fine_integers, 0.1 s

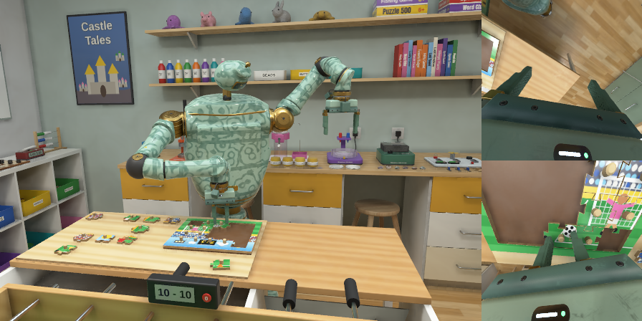R 383 -69 39, 0 1 -100, -3 -100 -1, 34. L 354 415 359, 0 0 -100, 0 100 0, 110. Base. Camera 1691 -174 555, -97 14 -21, 15 99 -2
38294,-6913,3911,-31305,545,-20,3444,35365,41479,35904,0,-31407,6,11000,0,0,0

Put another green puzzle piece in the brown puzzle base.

38107,-7788,5502,-31303,539,-12,3444,35358,41462,35918,0,-31407,6,11000,3,14,0
